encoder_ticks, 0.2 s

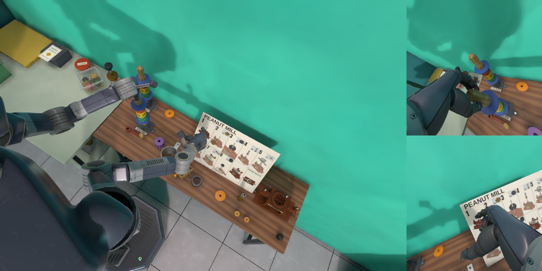R joints -64 43 112 88 22 -46 -20, 561 -159 242, 48 60 -65, 78 -63 -1, 62, tips 15 -5 124, 15 99 126, 6 44 74, -10 40 66, -21 39 60. L joints 12 38 -49 85 -9 -102 76, 548 143 319, 2 -1 -100, -70 -71 -1, 24, tips 15 -25 124, 24 -64 125, 6 -64 125, -10 -43 56, -22 -42 51. Torso joints 833. Base. Camera 115 -370 1245, 41 14 -90, 50 -86 9
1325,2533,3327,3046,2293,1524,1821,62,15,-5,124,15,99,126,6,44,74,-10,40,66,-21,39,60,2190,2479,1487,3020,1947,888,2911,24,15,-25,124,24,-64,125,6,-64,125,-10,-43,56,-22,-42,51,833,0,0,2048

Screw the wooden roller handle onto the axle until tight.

1325,2533,3327,3046,2293,1524,1821,62,15,-6,125,15,99,126,6,43,74,-10,40,66,-21,39,59,2191,2476,1487,3018,1946,891,2911,9,16,-44,120,23,-54,123,6,-55,122,-10,-43,55,-21,-41,51,833,0,0,2048
